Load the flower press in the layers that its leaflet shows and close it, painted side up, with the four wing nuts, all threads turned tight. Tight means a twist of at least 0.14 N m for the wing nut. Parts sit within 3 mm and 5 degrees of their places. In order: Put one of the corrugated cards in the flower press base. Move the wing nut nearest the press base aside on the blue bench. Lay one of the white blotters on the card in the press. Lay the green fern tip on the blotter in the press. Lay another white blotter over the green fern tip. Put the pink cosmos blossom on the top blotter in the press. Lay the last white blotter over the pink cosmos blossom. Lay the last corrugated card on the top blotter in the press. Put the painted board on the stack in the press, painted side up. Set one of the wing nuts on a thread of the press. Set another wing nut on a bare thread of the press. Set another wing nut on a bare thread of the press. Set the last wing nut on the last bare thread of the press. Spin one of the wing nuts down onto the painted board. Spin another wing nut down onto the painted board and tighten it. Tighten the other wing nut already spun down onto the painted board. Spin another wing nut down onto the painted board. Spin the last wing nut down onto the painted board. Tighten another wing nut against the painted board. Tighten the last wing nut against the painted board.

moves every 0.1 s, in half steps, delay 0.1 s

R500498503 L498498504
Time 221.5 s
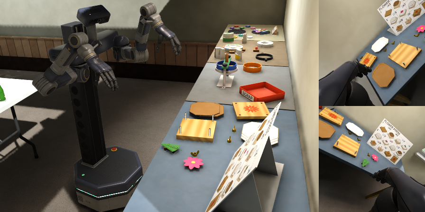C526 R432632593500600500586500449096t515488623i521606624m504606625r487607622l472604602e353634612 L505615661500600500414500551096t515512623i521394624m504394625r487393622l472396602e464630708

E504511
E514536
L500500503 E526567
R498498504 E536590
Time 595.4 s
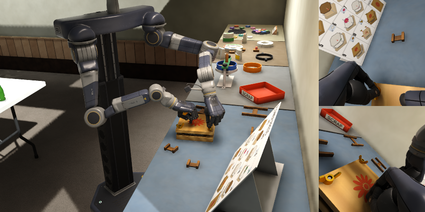C526 R530682587526596501596474504000t521544580i518542622m506544575r490540566l478538560e419664575 L550679569495599516467483593000t519462625i517453624m507456567r490460560l479460554e561618662

L499514504503518500500t498478491i502512494m500499498l500499499
L498514506503514500500t497484494i501507497r500499500
L496514505502512501500t496489496i500502499m500500502r500499502l500500501
L496514505501512498500t496488496i499503499m500501503r500500503l501501502
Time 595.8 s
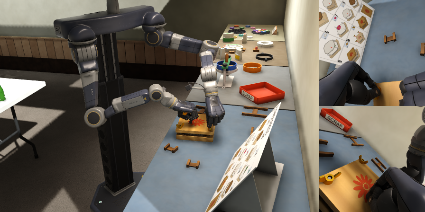C526 R531682587526596501596474504000t521544580i518542622m506544575r490540566l478538560e419664575 L550679569497599517481483597000t520462625i519453624m507455564r490459557l478459552e561617663

L500514506501514498500t498486496i501504499m500501504l501501503
L500514506503522500500t498485495i501505498
L500514506503530500500t498484494i501506497m500500501l500500501
L499514504503534500500t497483494i501508496
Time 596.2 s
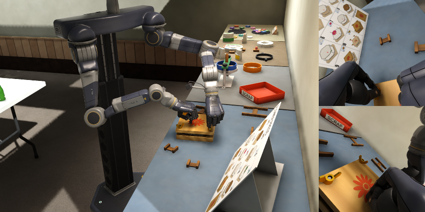C526 R530682587526596501596474504000t521544580i518543622m506544575r490540566l478538560e419664575 L550679569499599517492483598000t520462626i518453624m507456568r490459560l479460555e561617663

L500514506501534498500t496481493i501509496m500500499e498502496
L500514506501536498500t497480493i502511496l500499499e498502496
L503514505501534498500t497479492i502512495r500499499e497508495
L505514504503520500500i502513494m500500499e497508497
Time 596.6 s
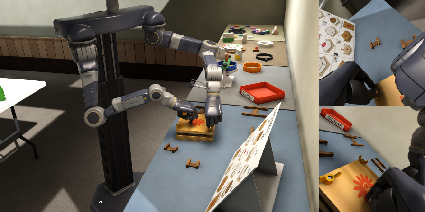C526 R530682587526596501596474504000t521544580i518543622m506544575r490540566l478538560e419664575 L549679569503599517517483597000t521461625i517452624m507456568r490459560l478460555e561617662

L505514504503508500500t496477491i501514493e498504499
Lt495476491i500515493m500500499r500500499l500500499
Lt496475490i500516492m500499499
L503500500500500500500t498474489i503517491m500499498r500500498
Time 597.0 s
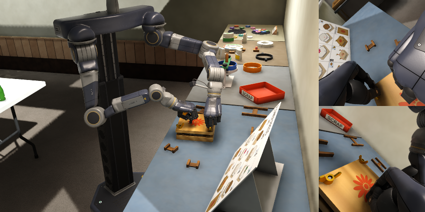C526 R530682587526596501596474504000t521544580i518543622m506544575r490540566l478538560e419664575 L549679569504598517526483595000t520462626i518453624m507456567r490458560l478459554e561617662

Lt498473488i503518491l501500499
Lt499472488i504519490
Lt498471487i504520489m500500499
Lt498470486i504521488r499499499l500499499
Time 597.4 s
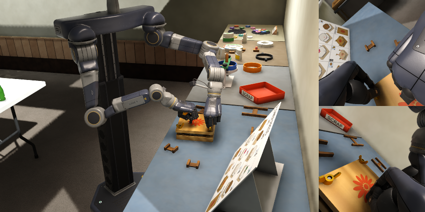C526 R531682587526596501596474504000t521544580i518542622m506544575r490540566l478538560e419664575 L549679570503598517526483595000t520461625i517452624m507455565r490458558l479459553e561618662

L498500499500500500500t499469486i505522488m500500499
Lt499469485i505523487m500500499r500499499
Li505522487l500500499
Lt500471485m500500499r500500499
Li505521488
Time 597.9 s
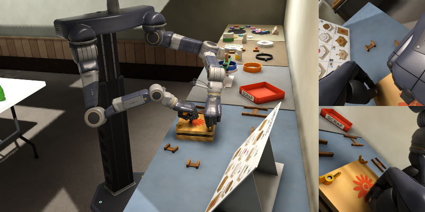C526 R531682587526597501596474504000t521544580i518542622m506544575r490540566l478538560e419664575 L549679569503598517526483595000t519460625i517452624m507455564r490457557l478458551e561618662

L502502501500496497500t500475486i504518489
L506510502500486497500t498490493i501505496m500501504r500502502l500500502
L509514502501478498500t497508498i499487501m500501509r500502507l501503505
L507512504501476498500t496516500i497479503m500501506r500502509l501502508
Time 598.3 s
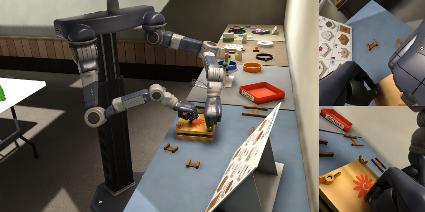C526 R530682587526596501596474504000t521544580i518542622m506544575r490540566l478538560e419664575 L549679569503599517519483597000t519461623i517451623m507456565r490458557l478459552e561618662

L507512504501476498500i497477504
L507510504501474498500t497517502i496475505m500500502r500500504
L509508505501476498500t498517503i496474505
R494524500 L510506506501484498500t498517504i496479503e503492503
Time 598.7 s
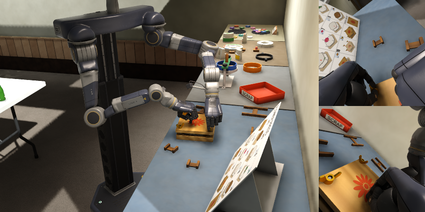C526 R530682587526596501596474504000t521544580i518543622m506544575r490540566l478538560e419664575 L549679569500599517502483599001t515463621i516438625m507457571r490460566l479461559e561618663

L510496506501490498500t499518505i497483502m500500502e504488501
L506480508t497518505i499496500
L502474513497496500500t496518504i501506499m499500502
L496486520484494500500t495516503i501508499
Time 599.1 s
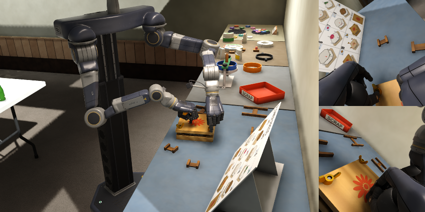C526 R531682587526596501596474504000t521544580i518542622m506544575r490540566l478538560e419664575 L550677569500599517496483599016t517470624i513422627m507457573r490460566l479461559e561616663

L489494519477494499500t499501500
L489498517479494497500t501492499i500504500
L492500509484494500500t502490498i500504500
L495500503493498499500i500503500
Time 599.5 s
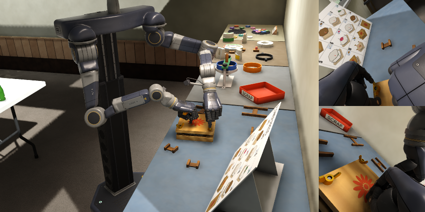C526 R531682587526596501596474504000t521544580i518542622m506544575r490540566l478538560e419664575 L549676573500600502491498600019t514477625i514428626m506457574r490460566l479461559e561620673

hold
L497500497500500500500t500499500i500503499
L498500499i500504499
L498500499499496502500i500505499
L501500498499488504500
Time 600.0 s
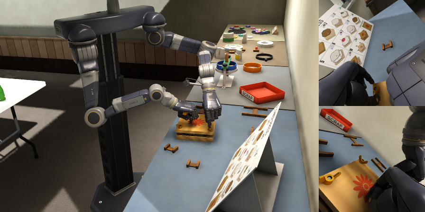C526 R531682587526596501596474504000t521544580i518542622m506544575r490540566l478538560e419664575 L548676572500600500491500600013t515472624i515431626m506457574r490460566l479461559e560621675

L503498497498478509500i500499500
L503498497497470510500i500497501e494512500
L503500497495466512500t500499500i500496501
L503500497494464510500
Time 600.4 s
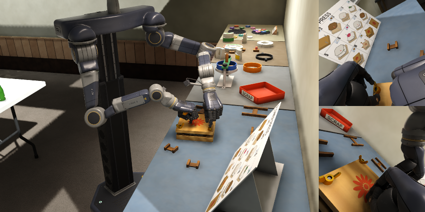C526 R531682587526597501596474504000t521544580i518542622m506544575r490540566l478538560e419664575 L549675572494600498476501597013t515472624i515432626m506457574r490460566l479461559e559623676

L503500497494464510500
L503500497494464510500
L504500495491466511500
L503500497489466509500e485526503
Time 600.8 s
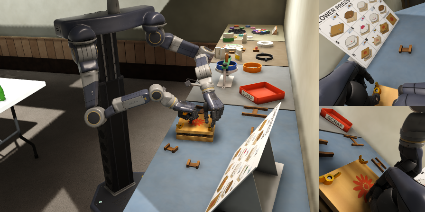C526 R531682587526596501596474504000t521544580i518542622m506544575r490540566l478538560e419664575 L550676571487599491451502587013t515471624i515430626m506457574r490460566l479461559e556629677

L501504498492470506500
L498514499496480505500
L498522499497488503500
L498528499
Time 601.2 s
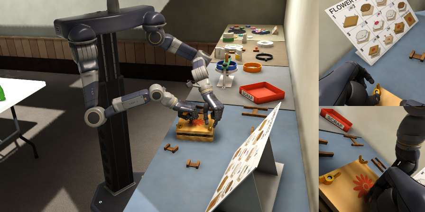C526 R531682587526596501596474504000t521544580i518542622m506544575r490540566l478538560e419664575 L550677570485597482433503574013t515471624i515430626m506457574r490460566l479461559e553635677

L498524499
L497512500
hold
hold
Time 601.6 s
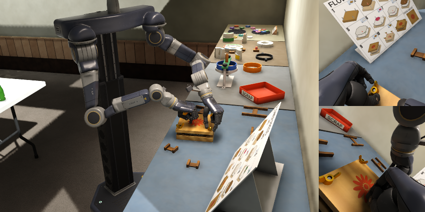C526 R531682587526596501596474504000t521544580i518542622m506544575r490540566l478538560e419664575 L551681570484597481431503573013t515471624i515430626m506457574r490460566l479461559e551638678

L498502499500504500500t499497500i499502500
L500502500501510498500t500496500i500504500
L500502500501514498500t500496500
L501502498500518500500t499495500i500505500
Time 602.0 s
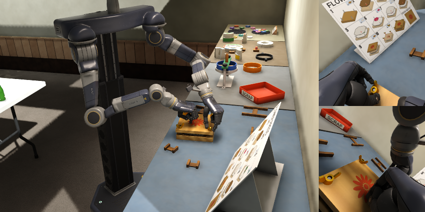C526 R531682587526596501596474504000t521544580i518542622m506544575r490540566l478538560e419664575 L550681570484597482434503575011t516470625i515431627m506457574r490460566l479461559e551637678

L501504498500524500500t499500500i500504500e516476506
L501502498500528500500i500504500
L503502500500518500500i501504500
Li500505500
